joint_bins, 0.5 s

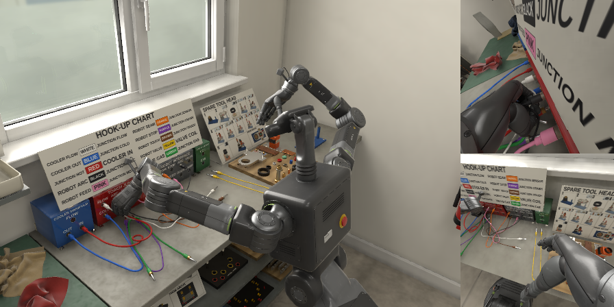R joints 143 72 -88 101 -58 95 -121, 395 -281 332, -27 55 -79, 94 -3 -34, 96, tips 15 -12 123, 21 106 124, 4 106 125, -13 107 122, -28 104 102. L joints 111 23 -117 63 -109 88 -44, 686 289 32, 27 1 -96, 1 -100 -1, 0, tips 12 -49 102, 21 -40 101, 6 -45 64, -10 -43 56, -22 -42 51. Torso joints 170. Base. Camera -433 986 974, 56 -68 -47, -77 -64 2

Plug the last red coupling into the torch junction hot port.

128 128 128 128 128 128 128 255 128 128 128 128 128 128 128 128 128 128 128 128 128 128 128 130 133 128 139 127 130 133 1 128 128 128 128 128 128 128 128 128 128 128 128 128 128 128 128 128 128 128
